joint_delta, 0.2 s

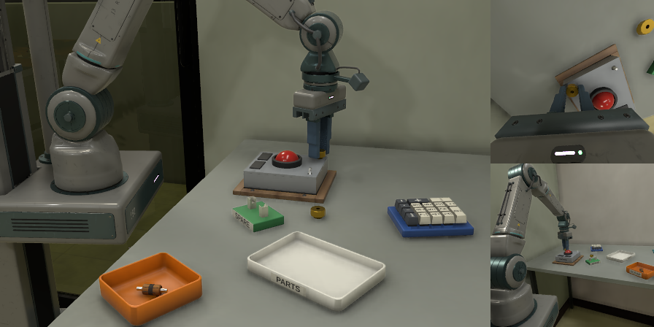R joints 1 25 -9 101 5 55 25, 554 -66 61, 0 0 -100, -59 -80 0, 23. Torso joints 335. Camera 511 -1092 396, -9 94 -33, 100 9 -3

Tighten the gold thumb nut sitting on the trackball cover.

R456502444503529495736491
